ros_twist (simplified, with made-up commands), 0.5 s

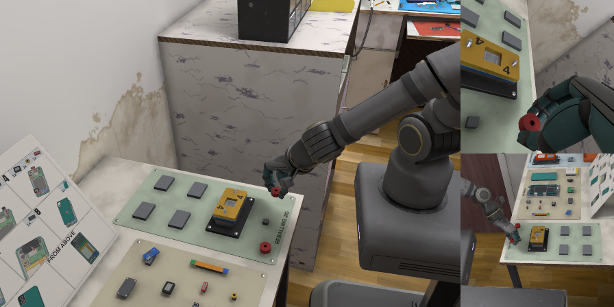R 367 76 60, 0 0 -100, 74 -67 0, 18, tips 13 23 104, 18 54 105, 4 53 105. Base. Camera 309 728 660, 19 -78 -60, -98 -21 -4

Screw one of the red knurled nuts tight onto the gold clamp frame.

twist: {linear: {x: 0.150, y: 0.007, z: 0.007}, angular: {x: 0.00, y: 0.00, z: 0.00}}
gripper: {position: 0.003}
thumb: {thumb_x: 0.000, thumb_y: 0.006, thumb_z: -0.001}
index: {index_x: 0.000, index_y: -0.002, index_z: 0.000}
middle: {middle_x: 0.001, middle_y: 0.000, middle_z: 0.002}
cmd_vel: {linear: {x: 0.000, y: 0.000}, angular: {z: 0.000}}
